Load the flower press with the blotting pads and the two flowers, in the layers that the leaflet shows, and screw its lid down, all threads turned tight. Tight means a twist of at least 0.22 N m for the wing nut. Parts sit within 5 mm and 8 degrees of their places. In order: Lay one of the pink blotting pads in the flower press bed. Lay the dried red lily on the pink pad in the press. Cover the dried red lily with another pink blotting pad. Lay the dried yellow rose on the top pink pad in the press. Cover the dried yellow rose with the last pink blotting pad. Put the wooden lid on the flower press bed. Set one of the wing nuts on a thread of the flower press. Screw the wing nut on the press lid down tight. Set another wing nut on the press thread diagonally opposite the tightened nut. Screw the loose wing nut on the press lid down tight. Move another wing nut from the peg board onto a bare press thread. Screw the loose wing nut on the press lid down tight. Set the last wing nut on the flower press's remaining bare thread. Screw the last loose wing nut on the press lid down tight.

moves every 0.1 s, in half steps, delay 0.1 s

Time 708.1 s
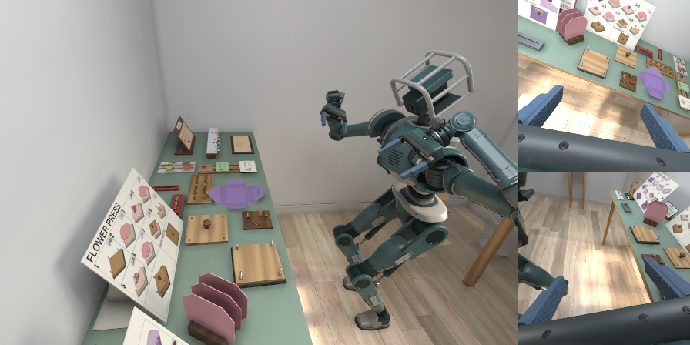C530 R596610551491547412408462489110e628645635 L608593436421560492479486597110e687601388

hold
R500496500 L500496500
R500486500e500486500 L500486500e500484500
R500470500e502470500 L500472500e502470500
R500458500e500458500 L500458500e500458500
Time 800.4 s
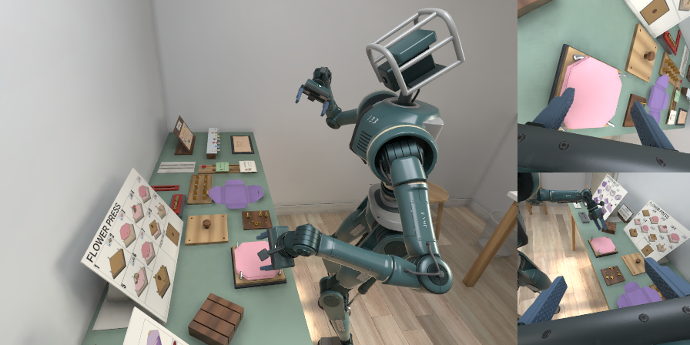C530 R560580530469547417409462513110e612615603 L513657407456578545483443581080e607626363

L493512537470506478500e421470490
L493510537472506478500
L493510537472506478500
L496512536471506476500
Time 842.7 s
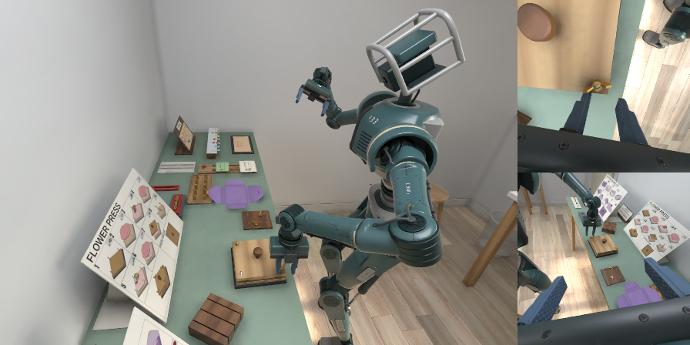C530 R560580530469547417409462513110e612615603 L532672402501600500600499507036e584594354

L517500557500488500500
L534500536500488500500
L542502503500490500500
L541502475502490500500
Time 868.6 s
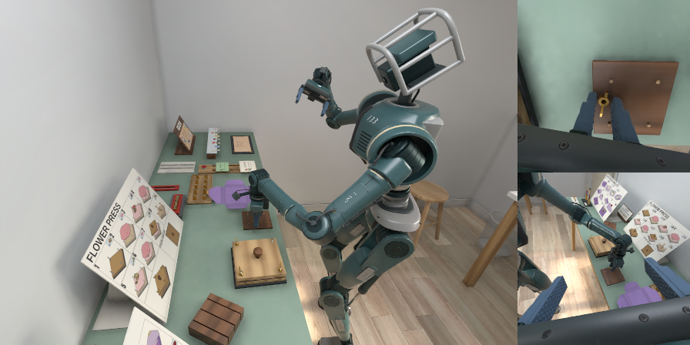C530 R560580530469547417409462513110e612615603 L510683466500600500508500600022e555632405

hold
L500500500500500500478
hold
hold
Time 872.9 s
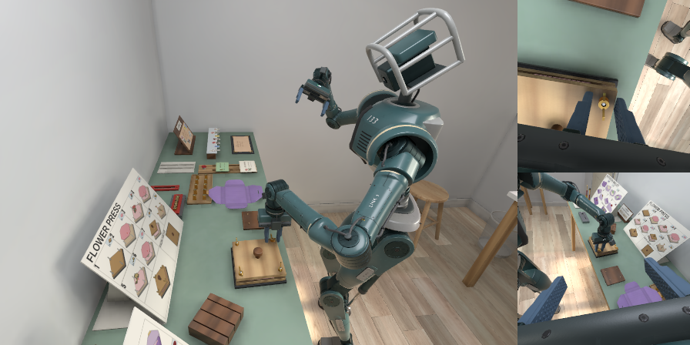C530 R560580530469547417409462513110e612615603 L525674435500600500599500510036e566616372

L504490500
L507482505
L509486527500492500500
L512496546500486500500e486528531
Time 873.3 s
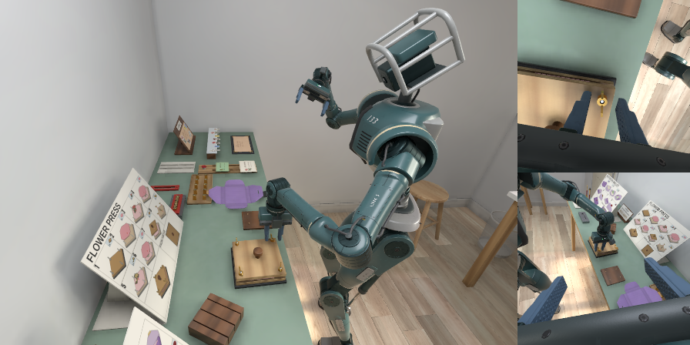C530 R560580530469547417409462513110e612615603 L526672436500600500599500512036e565616373

L526500537500484500500
L536500515500482500500
L540500485502482500500
L535502460500484500500
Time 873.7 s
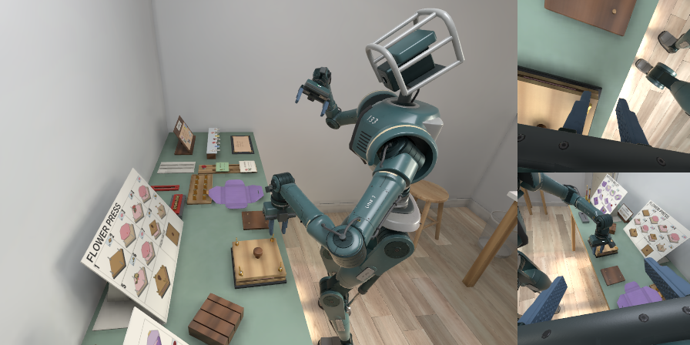C530 R560580530469547417409462513110e612615603 L532671442500600500597500524036e567619373

L513500447500484500500
L492500449500482498500
L472500468500482500500
L457502493498482500500
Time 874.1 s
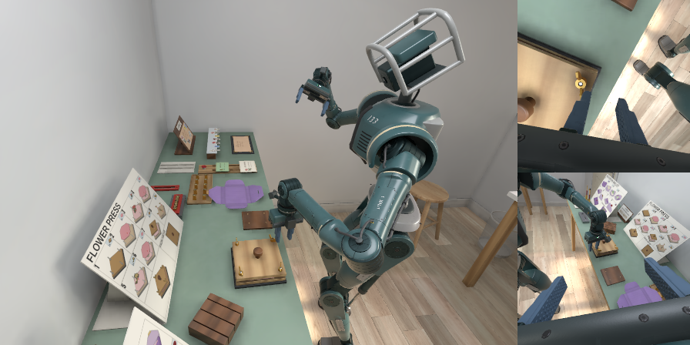C530 R560580530469547417409461513110e612615603 L534671432500600501593500536035e571614367

L453500520498482500500
L460500543500482500500
L479500556500482502500
L501500557500484502500
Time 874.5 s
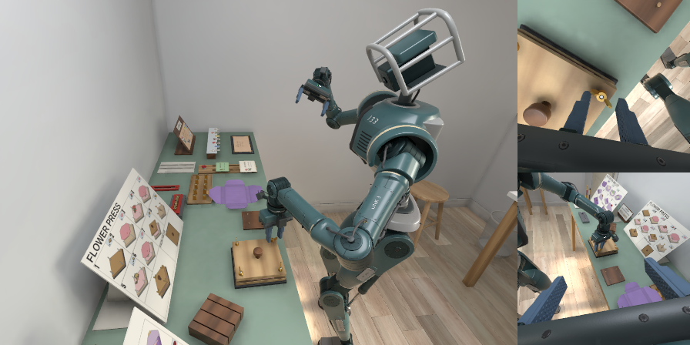C530 R560580530469547417409462513110e612615603 L526672436501600500588499548036e566618373

L526502537500484500500
L541500513500484500500
L546500484502484500500
L539500461500482500500
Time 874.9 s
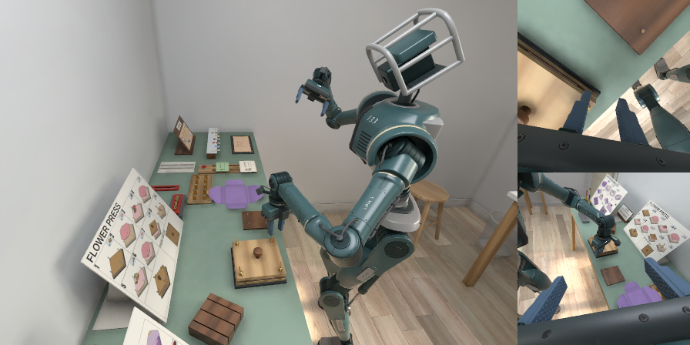C530 R560580530469547417409462513110e612615603 L530672444500600500581500558036e565622378

L520502450500482500500
L496502453500482500500
L470500470500482500500
L453500492498482500500
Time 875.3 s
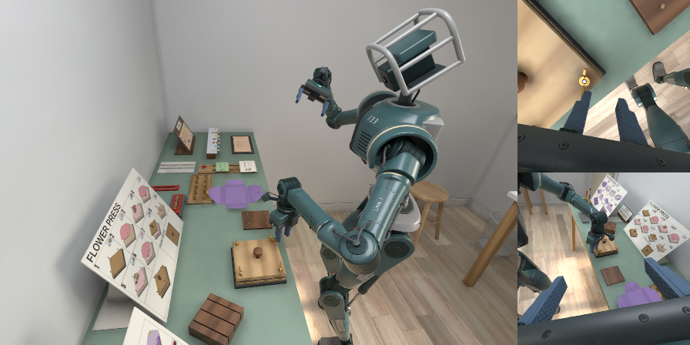C530 R560580530469547417409461513110e612615603 L533672435500600500571500570035e571618370

L445500517498482500500
L453500540500484500500
L473500551500484502500
L500500548500484502500
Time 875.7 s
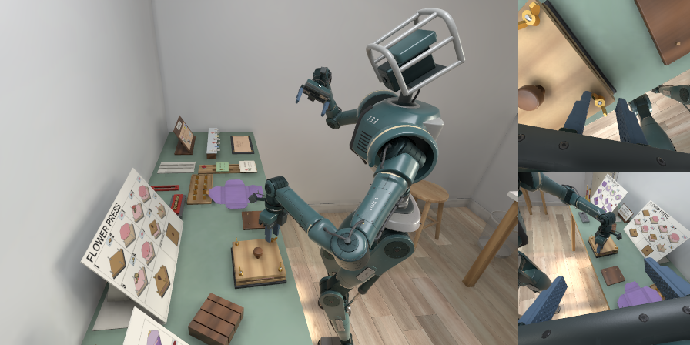C530 R560580530469547417409462513110e612615603 L523672440500600500561500579036e564623379

L526500532500484500500
L545500512502484500500
L552502488500482500500
L544502467500482500500
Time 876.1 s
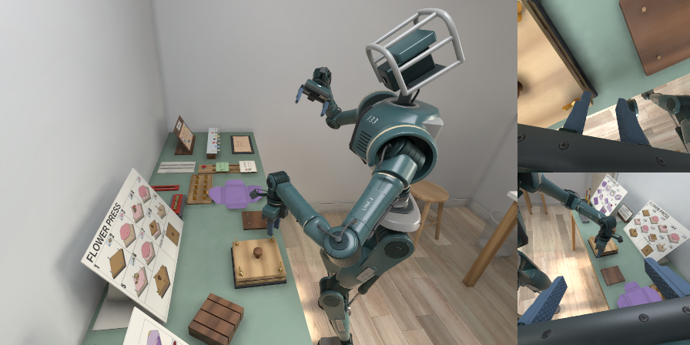C530 R560580530469547417409462513110e612615603 L529672445500600500551500586037e567624378

L521500458500484500500
L493500457500484500500
L467500472500482498500
L447500487498482498500
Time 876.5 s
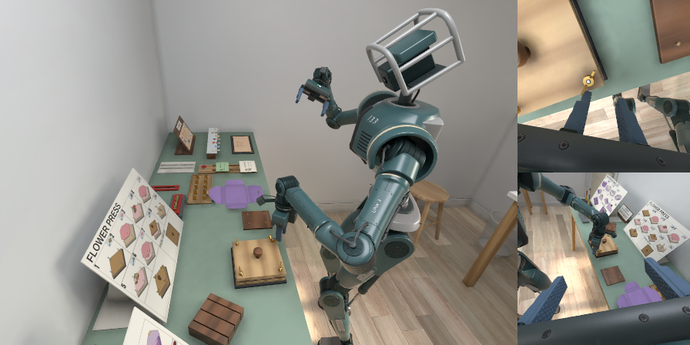C530 R560580530469547417409462513110e612615603 L532672437500600500539500592035e570621372

L440500511498482500500
L446500531500482502500
L473500541500484502500
L503500543500484502500
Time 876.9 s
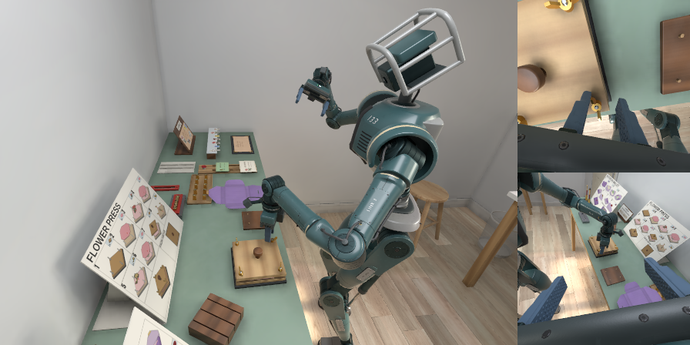C530 R560580530469547417409462513110e612615603 L521672439501600500527500596036e565624379

L530500532500482502500
L548502518500484500500
L553502495500484500500
L546500473500482500500
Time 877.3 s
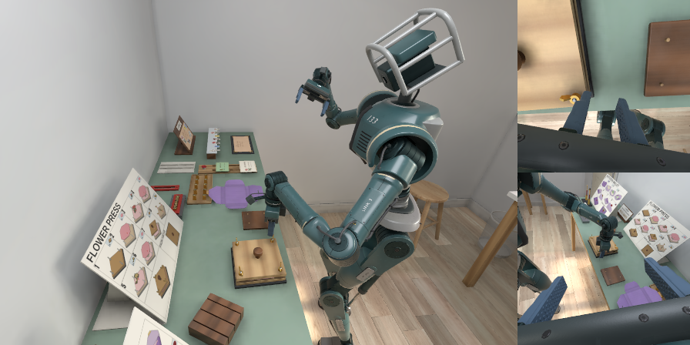C530 R560580530469547417409462513110e612615603 L526672446500600499515501599036e565627382

L517500460500482500500
L491500459500484498500e519490476
L464502467500482498500
L450502482500482500500
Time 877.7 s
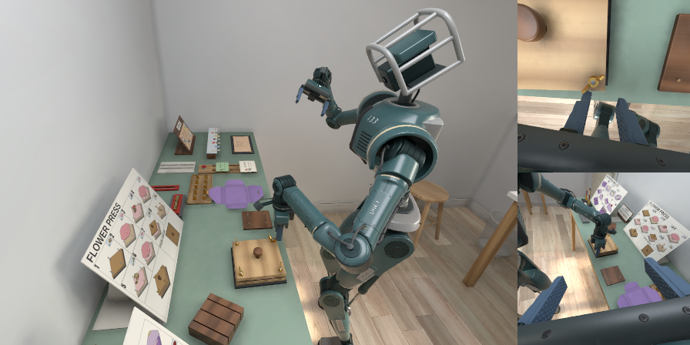C530 R560580530469547417409462513110e612615603 L529672438500600500500500600036e571625376

L469504488500476502500
L497506490500470502500
L509508495500468500500
L504508499500468500500
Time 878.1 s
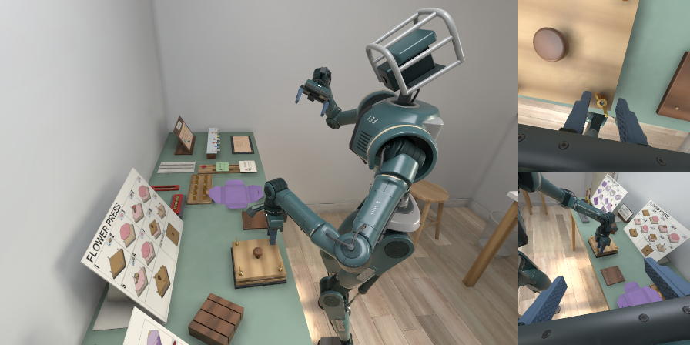C530 R560580530469547417409462513110e612615603 L525673435500600500480500598036e571626376

L500506500500480500500
hold
hold
L500500502498500500464
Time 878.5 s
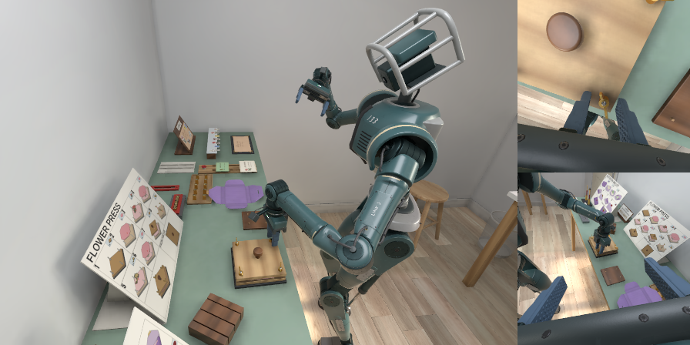C530 R560580530469547417409462513110e612615603 L525674435500600500468500595036e572627376

hold
L500500500
hold
hold
